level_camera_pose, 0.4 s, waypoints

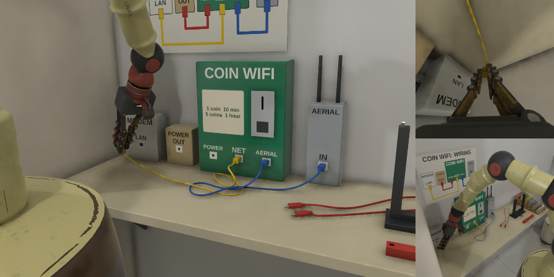R -251 273 1017, -37 87 34, -78 -9 -62, 12. Camera 350, -1 25 97, 100 3 0
R437568504463587534422491438012

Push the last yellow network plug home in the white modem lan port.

R441564501449571549414463466000
